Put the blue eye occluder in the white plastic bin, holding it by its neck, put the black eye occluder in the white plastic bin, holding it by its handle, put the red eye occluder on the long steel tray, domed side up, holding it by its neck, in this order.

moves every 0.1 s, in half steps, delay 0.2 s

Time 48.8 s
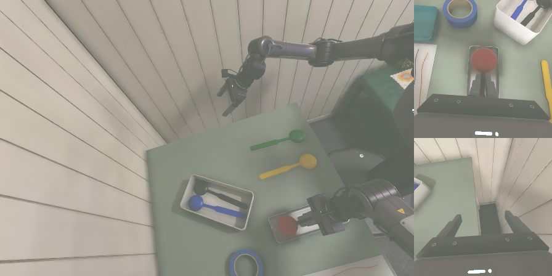C560 R476689388434574487481500598101e582672425 L539708270449585488477500597010e596613216

L498530500e493536496
L502522499e495530497
L502514499500500500513e493514503
L502508500
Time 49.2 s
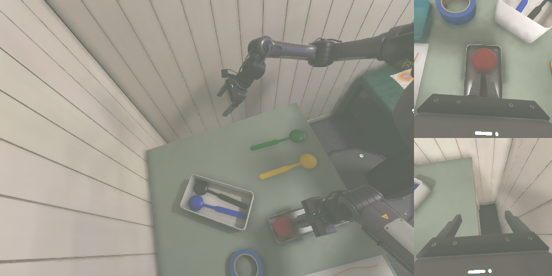C560 R476689388434574487481500598101e582672425 L536716270448585488478500598010e594619216

hold
hold
L502498499
hold
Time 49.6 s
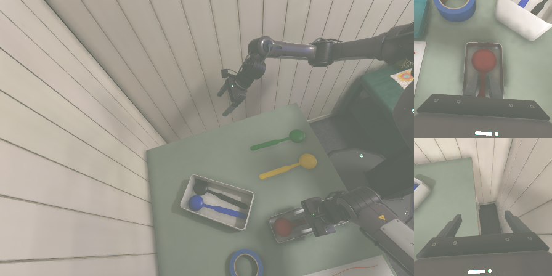C560 R476689388434574487481500598101e582672425 L536717270448585488478500598023e594621216

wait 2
L502474500
L504448501500500500521
L514426503
L526414504500500500540
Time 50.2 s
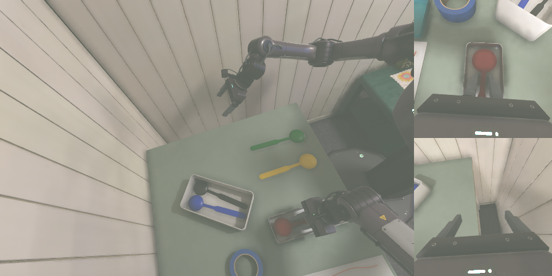C560 R476689388434574487481500598101e582672425 L536715270448585488478500598023e594620216

L537420507500498500540
L543436508500498500540e516464500
L537454509500500500540e512472503
L530468505500500500540e511472505
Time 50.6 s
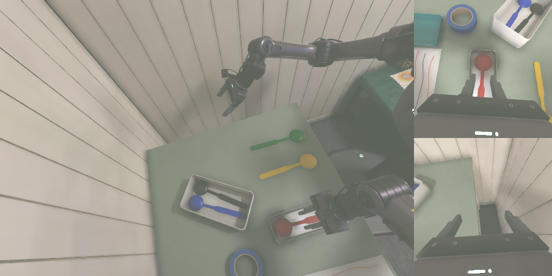C560 R476689388434574487481500598101e582672425 L541698271448585488478500598041e599613214

L518484502500500500535
hold
hold
hold
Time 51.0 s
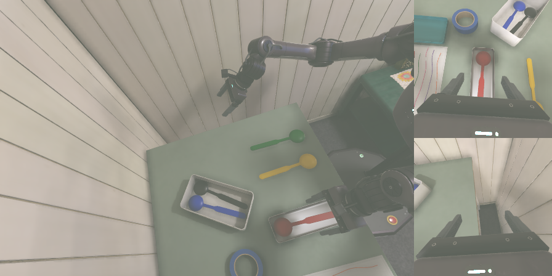C560 R476689388434574487481500598101e582672425 L547691272448584488478500598094e602607214

hold
hold
hold
L502498500
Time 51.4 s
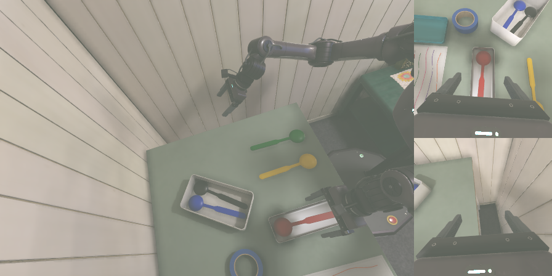C560 R476689388434574487481500598101e582672425 L547691272448585488478500598099e602607214

hold
hold
L502498500
hold
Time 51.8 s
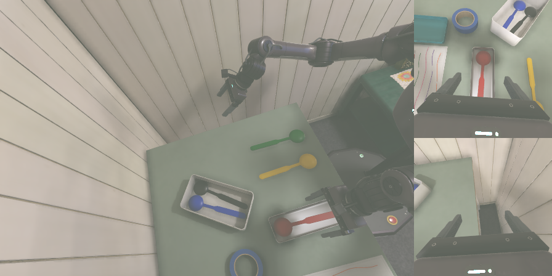C560 R476689388434574487481500598101e582672425 L547691272448585488478500598099e602607214

hold
hold
hold
hold
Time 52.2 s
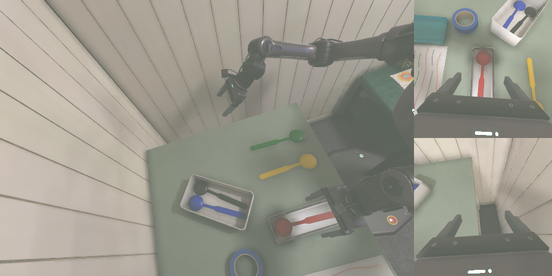C560 R476689388434574487481500598101e582672425 L547691272448585488478500598099e602607214

done
